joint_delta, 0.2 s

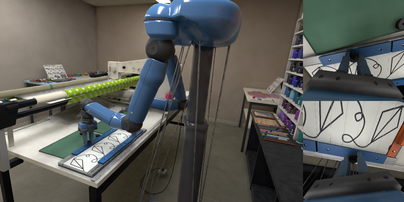R joints -23 -27 130 0 -103 -164, 253 -144 911, 0 0 -100, 12 -99 0, 25. L joints -24 14 87 0 -102 165, 486 35 903, 0 0 -100, -63 -78 0, 25. Torso joints 777. Base. Camera 11 974 1422, 12 -96 -25, -99 -13 5

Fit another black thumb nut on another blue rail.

R500503496500501500493 L500499499499500499491 B500500500
